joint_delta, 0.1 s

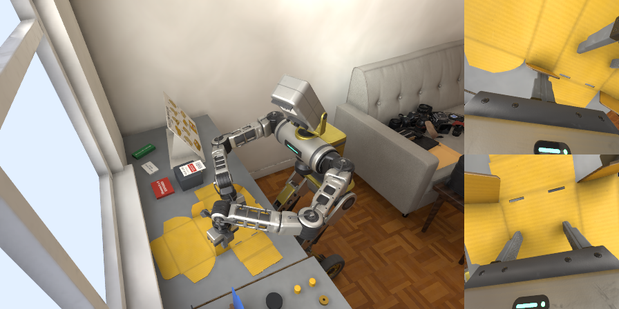R joints 80 10 -78 82 88 -78 -23, 451 87 17, -2 38 -92, 100 5 0, 82. L joints 90 30 -81 69 91 -95 -39, 553 172 54, 0 -8 -100, -98 -20 1, 0. Torso joints 242. Base. Camera 763 790 1000, -32 -71 -62, -88 47 -8

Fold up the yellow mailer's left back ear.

R490496490496492509497501 L477489516497508532441500 T499 B500500500
